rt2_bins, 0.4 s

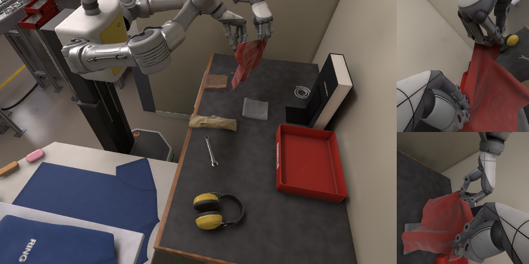R 678 -15 1295, 29 -36 -89, 78 63 0, 0, tips 17 44 135, 27 51 134, 7 54 137, -11 61 135. L 782 123 1262, 20 -10 -97, -43 88 -18, 0, tips 19 -50 131, 25 -63 135, 6 -60 135, -11 -57 131. Base. Camera 689 -902 1820, -12 61 -78, 98 19 -1

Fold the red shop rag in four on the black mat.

0 128 128 128 128 128 128 255 128 128 128 128 128 128 128 128 128 128 128 128 128 128 128 128 128 128 254 128 128 128 128 128 128 128 128 128 128 128 128 128 128 128
